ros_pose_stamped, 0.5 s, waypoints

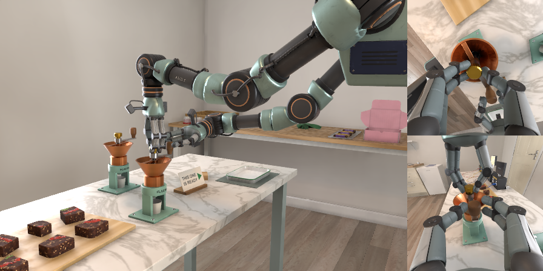R 631 23 206, 21 96 -17, 98 -21 0, 24, tips 0 -21 145, 12 19 147, -12 20 146. L 636 111 209, -1 0 -100, 83 -56 -1, 18, tips 0 18 145, 12 -16 146, -12 -17 146. Base. Camera 14 1005 422, 45 -88 -16, -89 -46 1
right_pose: {position: {x: 0.6313, y: 0.0226, z: 0.2057}, orientation: {x: -0.596, y: -0.481, z: -0.501, w: 0.403}}
right_gripper: {position: 0.0240}
right_thumb: {thumb_x: 0.0000, thumb_y: -0.0212, thumb_z: 0.1454}
right_index: {index_x: 0.0115, index_y: 0.0195, index_z: 0.1467}
right_middle: {middle_x: -0.0115, middle_y: 0.0203, middle_z: 0.1464}
left_pose: {position: {x: 0.6360, y: 0.1109, z: 0.2094}, orientation: {x: -0.883, y: -0.470, z: 0.003, w: 0.002}}
left_gripper: {position: 0.0177}
left_thumb: {thumb_x: 0.0000, thumb_y: 0.0183, thumb_z: 0.1449}
left_index: {index_x: 0.0115, index_y: -0.0161, index_z: 0.1461}
left_middle: {middle_x: -0.0115, middle_y: -0.0170, middle_z: 0.1463}
base: {forward: 0.0000, left: 0.0000, turn_left: 0.000}

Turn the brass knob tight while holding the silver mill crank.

right_pose: {position: {x: 0.6308, y: 0.0226, z: 0.2059}, orientation: {x: -0.596, y: -0.481, z: -0.501, w: 0.403}}
right_gripper: {position: 0.0235}
right_thumb: {thumb_x: 0.0000, thumb_y: -0.0210, thumb_z: 0.1453}
right_index: {index_x: 0.0115, index_y: 0.0195, index_z: 0.1469}
right_middle: {middle_x: -0.0115, middle_y: 0.0198, middle_z: 0.1471}
left_pose: {position: {x: 0.6341, y: 0.1099, z: 0.2101}, orientation: {x: -0.998, y: 0.056, z: 0.002, w: -0.003}}
left_gripper: {position: 0.0027}
left_thumb: {thumb_x: 0.0000, thumb_y: -0.0061, thumb_z: 0.1337}
left_index: {index_x: 0.0115, index_y: 0.0020, index_z: 0.1388}
left_middle: {middle_x: -0.0115, middle_y: 0.0022, middle_z: 0.1389}
